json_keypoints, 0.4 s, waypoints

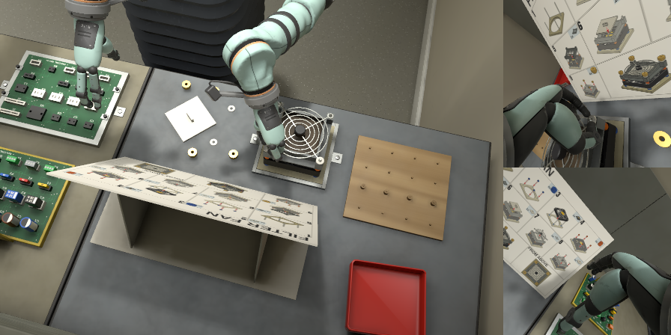R 462 15 244, 0 0 -100, 100 0 0, 81, tips 13 -10 103, 18 89 104, 3 90 105. L 443 303 80, 0 0 -100, -71 -70 -1, 5, tips 14 -26 91, 15 -49 92, 6 -37 58. Base. Camera 843 374 933, -38 -10 -92, -25 97 0
{"right": {"points": [462.0, 15.2, 364.4, 411.6, 15.2, 244.5, 512.2, 14.9, 244.4], "thumb": [12.6, -10.3, 103.3], "index": [17.8, 89.0, 104.3], "middle": [3.4, 89.6, 105.3]}, "left": {"points": [442.4, 302.6, 199.9, 434.1, 294.5, 79.8, 451.6, 311.7, 80.0], "thumb": [14.4, -25.6, 90.7], "index": [15.1, -49.1, 92.3], "middle": [5.6, -36.5, 57.7]}, "base": [0.0, 0.0, 0.000]}

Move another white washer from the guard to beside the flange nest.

{"right": {"points": [462.1, 15.2, 364.5, 411.6, 15.3, 244.6, 512.2, 15.0, 244.4]}, "left": {"points": [442.8, 302.8, 215.3, 436.1, 296.3, 95.3, 450.4, 310.3, 95.4], "thumb": [14.6, -28.1, 89.8], "index": [15.2, -46.0, 90.9], "middle": [5.6, -36.5, 58.2]}}
